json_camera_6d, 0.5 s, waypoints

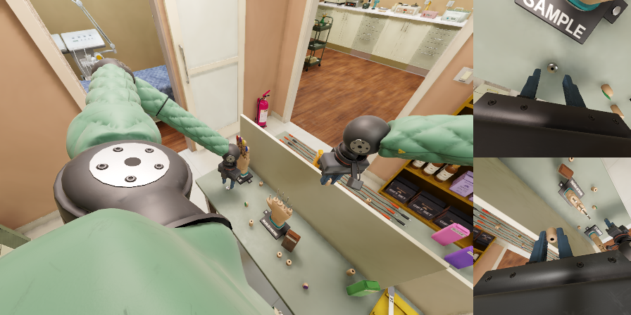R 287 72 589, 0 58 81, -100 4 -3, 18. L -45 139 987, -8 76 64, 78 45 -43, 42. Base. Head 53 46. Camera 1675, 0 -69 -73
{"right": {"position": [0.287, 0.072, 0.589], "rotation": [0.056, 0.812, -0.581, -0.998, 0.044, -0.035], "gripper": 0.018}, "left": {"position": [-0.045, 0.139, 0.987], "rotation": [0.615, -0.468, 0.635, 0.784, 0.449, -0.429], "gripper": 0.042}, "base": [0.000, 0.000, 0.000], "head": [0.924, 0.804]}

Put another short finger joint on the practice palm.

{"right": {"position": [0.210, 0.129, 0.650], "rotation": [0.498, 0.718, -0.487, -0.865, 0.368, -0.343], "gripper": 0.000}, "left": {"position": [-0.044, 0.139, 0.986], "rotation": [0.615, -0.468, 0.635, 0.784, 0.449, -0.429], "gripper": 0.042}, "base": [0.000, 0.000, 0.000], "head": [0.923, 0.802]}
